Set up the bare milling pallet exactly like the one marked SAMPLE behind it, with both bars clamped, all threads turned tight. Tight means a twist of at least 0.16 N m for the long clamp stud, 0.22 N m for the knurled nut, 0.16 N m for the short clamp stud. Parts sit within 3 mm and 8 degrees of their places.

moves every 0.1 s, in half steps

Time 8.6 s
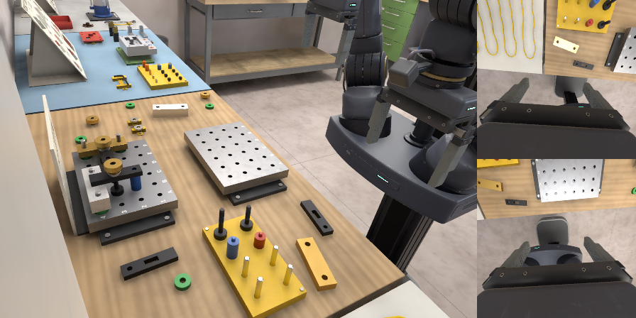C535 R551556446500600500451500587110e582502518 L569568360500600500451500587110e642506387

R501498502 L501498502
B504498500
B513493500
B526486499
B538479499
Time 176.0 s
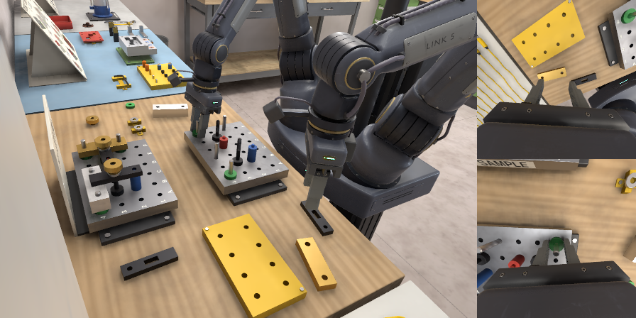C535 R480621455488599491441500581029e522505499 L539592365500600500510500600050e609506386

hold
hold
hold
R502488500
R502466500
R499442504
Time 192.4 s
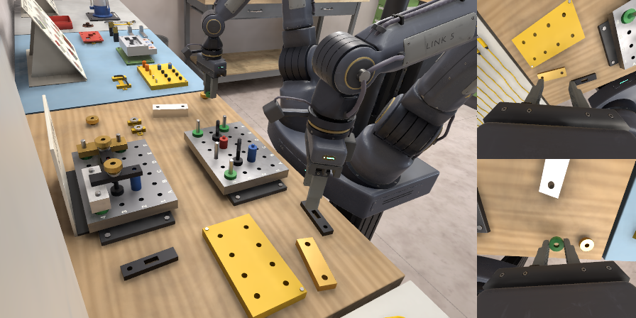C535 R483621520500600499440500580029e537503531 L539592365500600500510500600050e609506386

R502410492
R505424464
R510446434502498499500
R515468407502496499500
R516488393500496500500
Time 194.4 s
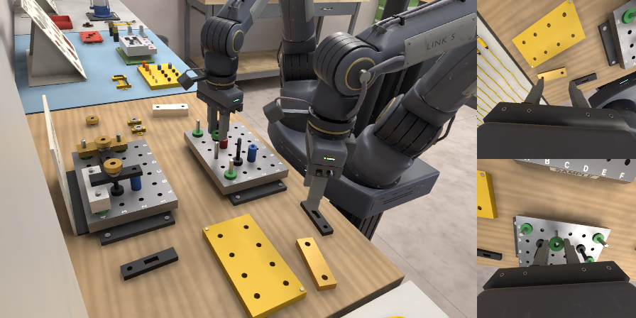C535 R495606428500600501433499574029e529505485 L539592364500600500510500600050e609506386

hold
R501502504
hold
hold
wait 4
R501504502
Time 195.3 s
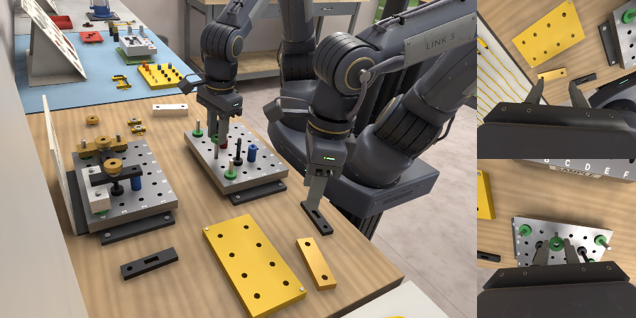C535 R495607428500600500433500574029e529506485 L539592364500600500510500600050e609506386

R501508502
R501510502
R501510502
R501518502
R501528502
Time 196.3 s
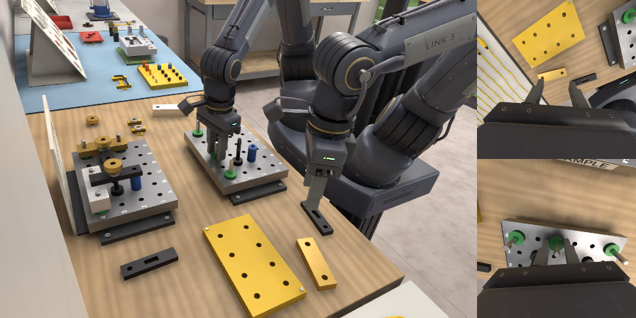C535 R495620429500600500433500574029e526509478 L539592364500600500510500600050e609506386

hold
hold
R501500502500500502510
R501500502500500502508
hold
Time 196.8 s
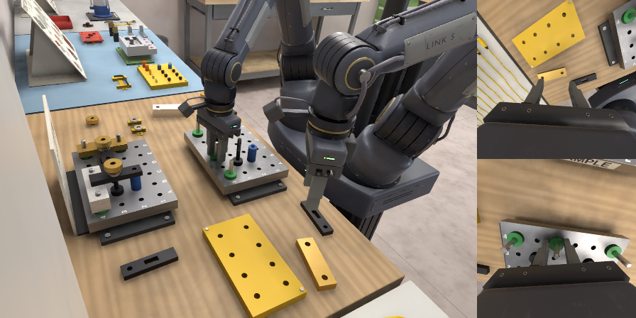C535 R495621429499600500433499574037e526509478 L539592364500600500510500600050e609506386

hold
R501494502
R501476502
R499452504498500500511
R495430511
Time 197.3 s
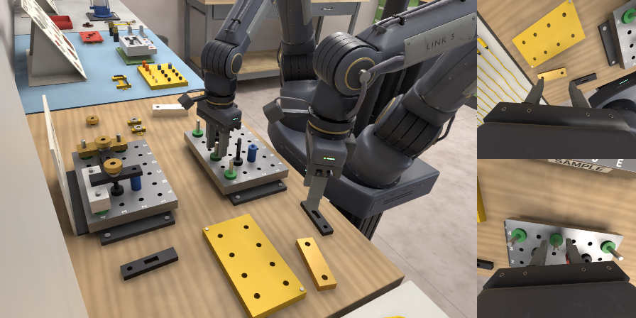C535 R495616429499600500433500574037e527508481 L539592364500600500510500600050e609506386

R488422524500504500500
R473440551500510500500
R456468580500516498500
R445488598500520498500e495490552
R445496600500520500500
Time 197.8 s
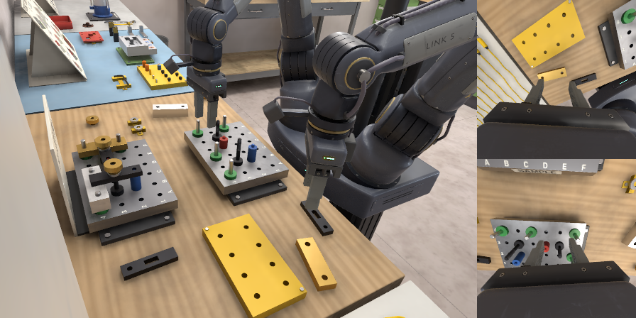C535 R485604446500600499442501581050e528503495 L539592364500600500510500600050e609506386

R447498598502518500500
R444500602502520500500
R445500600500520500500
R445500600500520500500
R444498602502520500500
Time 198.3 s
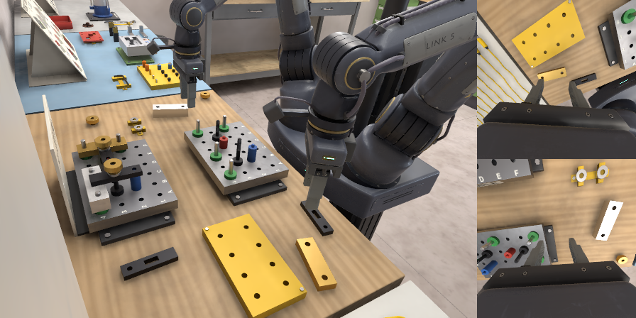C535 R470604472500600500458501591050e526503507 L539592364500600500510500600050e609506386

R445498600502518500500
R445498598500518502500
R445500600500520502500
R448508592500518500500
R456520580502516500500
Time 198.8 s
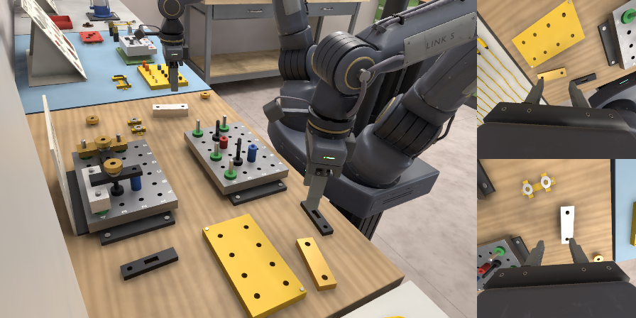C535 R457605495500600499472501596050e521505513 L539592365500600500510500600050e609506386

R471542553502510500500
R488558526
R498560510500502500500
R501550502
R502530500
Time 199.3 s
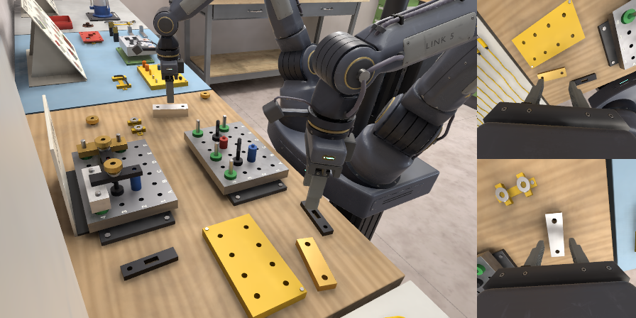C535 R453619502501600500477500597050e512509509 L539592365500600500510500600050e609506386

R502510500500500502500
R502502500
hold
hold
hold
R502512500
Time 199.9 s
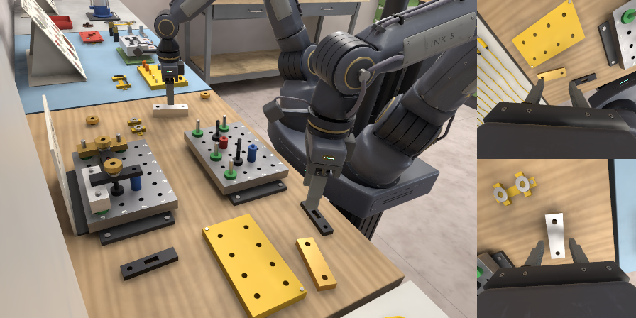C535 R453620502500600500477500597050e512509509 L539592365500600500510500600050e609506386

R502526500e483510484
R502534500
R500534500
R502530500
R502524500
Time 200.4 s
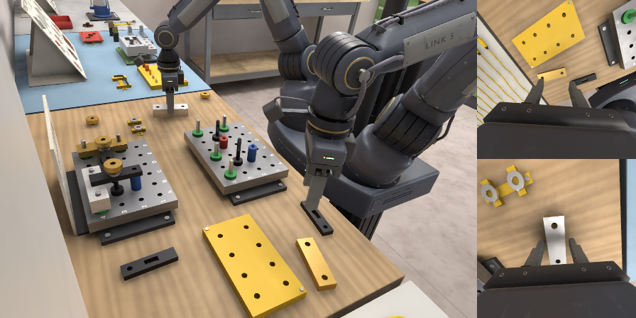C535 R453628502500600500477500597050e507512506 L539592365500600500510500600050e609506386

R502514500
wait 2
R502498500500500500460
R502498500500500500460
R502498500500500500460
hold
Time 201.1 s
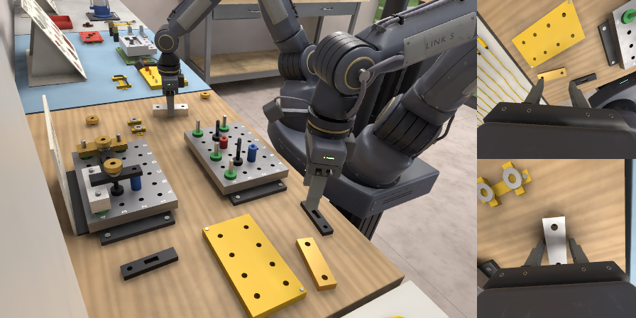C535 R453630502500600500477500597050e506513506 L539592365500600500510500600050e609506386

hold
R502498500500500500461
hold
hold
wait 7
R502476500
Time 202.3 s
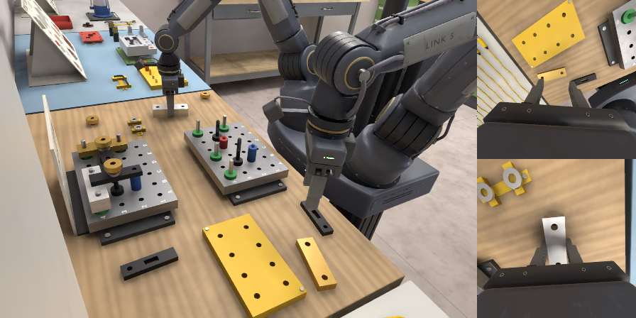C535 R453629502500600500477500597036e506513506 L539592365500600500510500600050e609506386

R502454500
R500430500
R502416500
R502408500
R505410497500496500500
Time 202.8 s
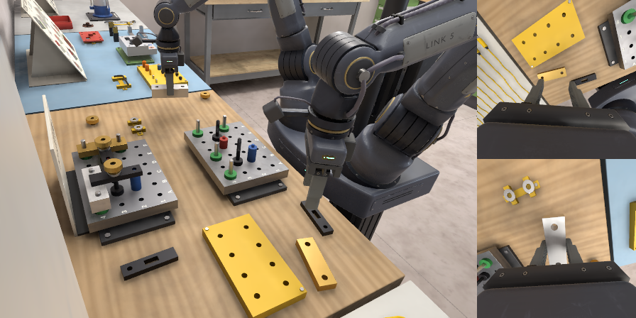C535 R453610502500600500477500597036e516507511 L539592365500600500510500600050e609506386

R513422481500486500500
R525434457500472500500
R539458433500458500500
R549484417500446500500
R553496410500442500500
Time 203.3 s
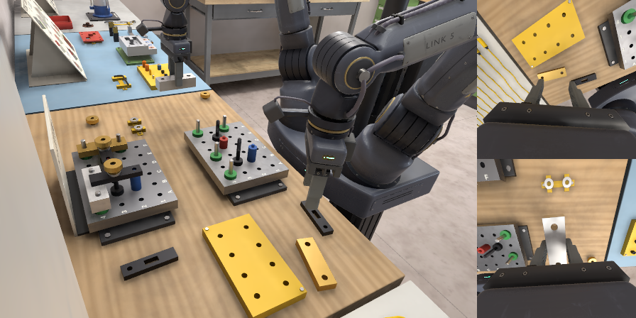C535 R462599486500600500445500584036e525503515 L539592365500600500510500600050e609506386

R556498407500440500500
R556498407500440500500
R555498409500440500500
R552496412498442500500
R555496411498442500500e502500466
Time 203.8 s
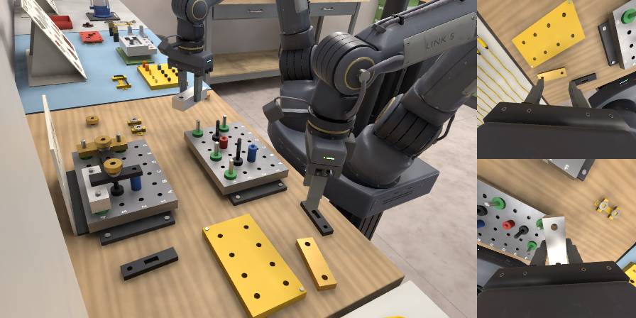C535 R475599462500600500410500543036e526503510 L539592364500600500510500600050e609506386

R556498407500440500500
R553498410500442500500
R553496410498442500500
R555496409498442500500
R555496411500442500500
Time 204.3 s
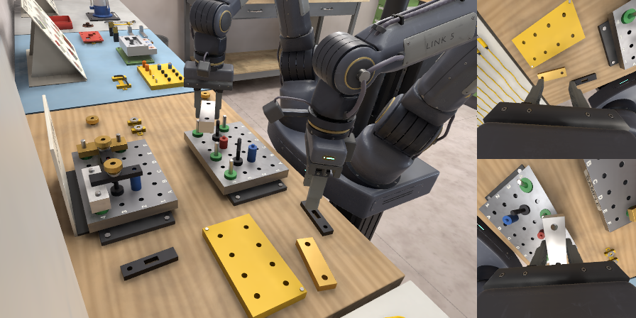C535 R489599438500600500400500491036e525504499 L539592364500600500510500600050e609506386

R552498412500442500500
R552500414500444500500
R545506425498450500500
R530520454498468500500
R512530484498488500500
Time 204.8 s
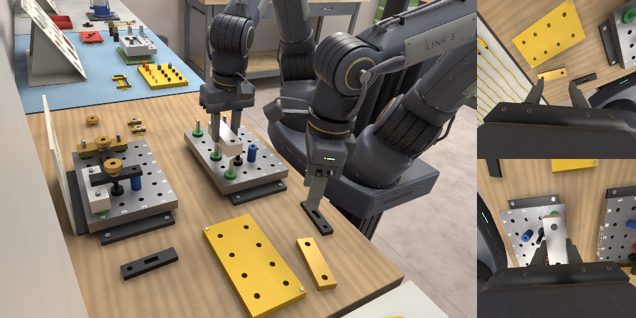C535 R500602420500600500412500453036e524507486 L539592364500600500510500600050e609506386

R502524500
R500508502500500500500
hold
R501498502
hold
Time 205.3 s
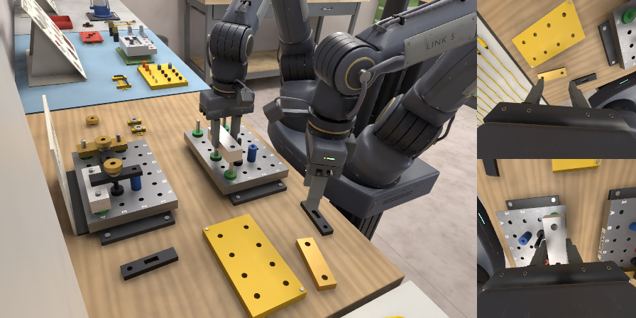C535 R500605419500600500412500452036e523508484 L539592364500600500510500600050e609506386

hold
hold
hold
R501496504
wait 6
R501502502
R501508502500498500500
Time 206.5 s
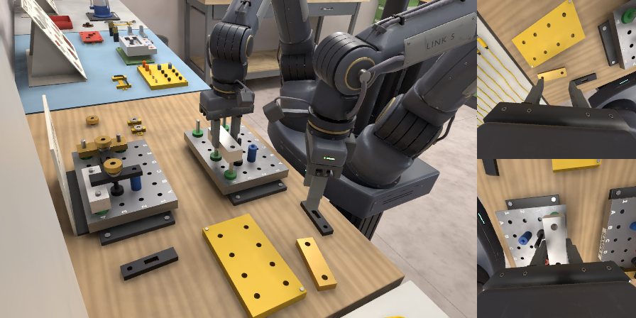C535 R500605420500600500412500452036e523508484 L539592364500600500510500600050e609506386

R500510502
R500508502
R501510502
R501516502
R501524502
